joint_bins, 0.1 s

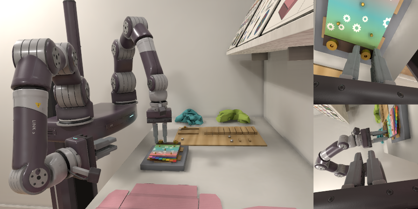R joints 64 45 33 82 -138 -106 -77, 290 -334 147, 26 97 2, 0 2 -100, 12. L joints -38 11 39 103 1 27 145, 317 -16 62, -1 0 -100, -95 -31 1, 24. Torso joints 656. Base. Camera 658 -898 356, -36 92 -16, 93 36 -6

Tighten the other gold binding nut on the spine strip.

128 128 128 128 128 128 128 31 127 128 128 128 125 129 131 0 128 128 128 128
